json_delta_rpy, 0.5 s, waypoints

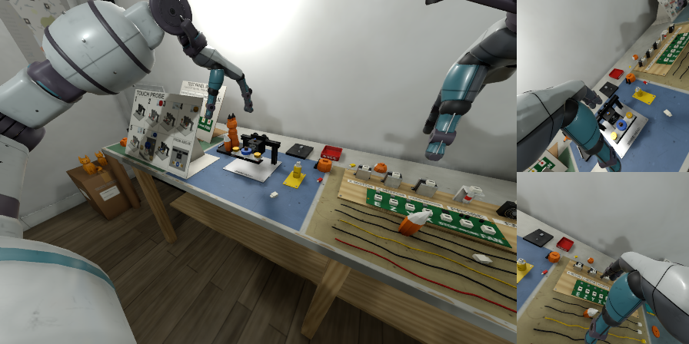R 682 6 261, 0 0 -100, 100 0 0, 119, tips 21 -14 152, 30 130 154, 6 130 155. L 616 492 245, -1 0 -100, -97 22 1, 119, tips 21 14 152, 30 -130 154, 6 -130 154. Camera 248 58 380, 63 54 -55, 65 -76 0

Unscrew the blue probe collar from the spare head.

{"right": {"position": {"x": -3.2, "y": 60.8, "z": -0.2}, "rotation": {"roll": 0.1, "pitch": 0.0, "yaw": 5.1}}, "left": {"position": {"x": 2.9, "y": -3.9, "z": 0.6}, "rotation": {"roll": 0.0, "pitch": -0.4, "yaw": -0.3}}}
